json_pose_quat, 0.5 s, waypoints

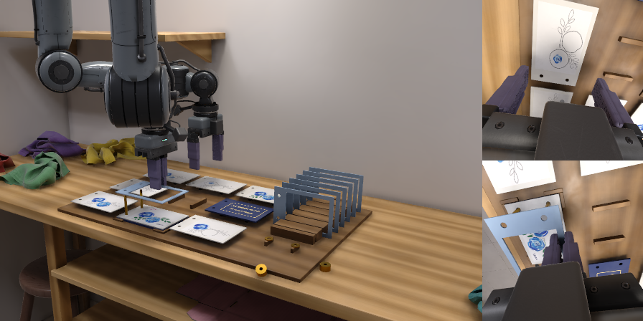R 193 87 83, 0 0 -100, 89 46 0, 8. L 371 186 90, 0 0 -100, -89 -45 0, 94. Base. Camera -214 -990 452, 49 83 -27, 86 -51 0
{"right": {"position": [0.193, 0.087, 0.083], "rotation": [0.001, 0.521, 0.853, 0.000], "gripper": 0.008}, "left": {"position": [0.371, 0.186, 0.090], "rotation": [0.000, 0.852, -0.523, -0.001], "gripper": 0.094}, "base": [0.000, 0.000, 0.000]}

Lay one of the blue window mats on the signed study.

{"right": {"position": [0.192, 0.086, 0.068], "rotation": [0.000, 0.521, 0.853, 0.001], "gripper": 0.000}}
